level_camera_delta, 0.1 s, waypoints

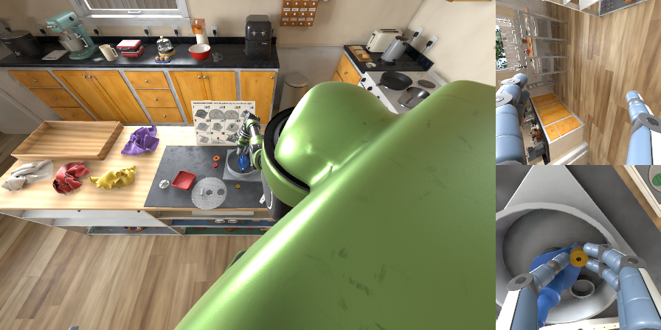R -25 851 670, 0 100 0, 67 0 74, 18, tips 0 -19 145, 12 15 146, -12 16 147. L -544 656 -180, -82 57 9, 57 82 -6, 126, tips 0 75 145, 12 -74 147, -12 -74 147. Base. Head -54 56. Camera 922, 0 83 56, 100 0 0

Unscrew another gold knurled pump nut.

R500500500500589500508t500497500i500505500m500504500 L500500499 B500500500 E505500
